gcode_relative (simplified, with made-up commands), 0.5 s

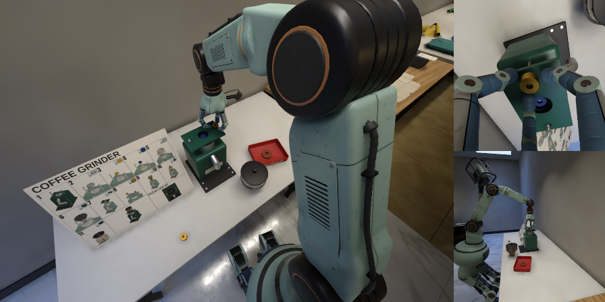R 494 49 997, 0 0 -100, -82 58 -1, 34, tips 0 -25 146, 22 12 146, -22 12 146. Base. Head -22 53. Camera 44 182 1452, 55 -22 -80, -37 -93 0

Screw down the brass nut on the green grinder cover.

G91 G1 X0.0 Y0.0 Z0.0 A-0.1 B0.5 C26.8 S34.4
